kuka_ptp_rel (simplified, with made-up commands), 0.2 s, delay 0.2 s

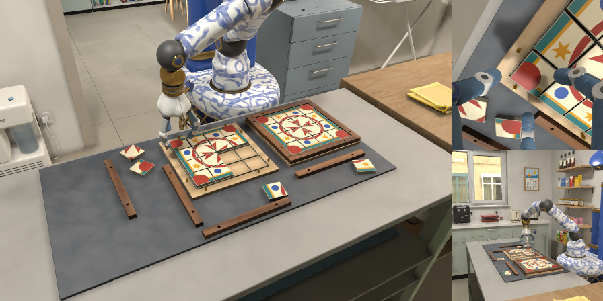R joints -3 46 -72 106 43 66 -92, 338 -327 68, -8 0 -100, 99 15 -8, 69, tips 0 -42 146, 37 21 146, -36 22 147. Torso joints 520. Base. Camera 1179 -601 680, -70 37 -61, 46 89 1

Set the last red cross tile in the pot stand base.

PTP_REL {A1 8.28, A2 2.64, A3 1.91, A4 -5.80, A5 2.65, A6 1.78, A7 0.81}
GRIP(69.1)
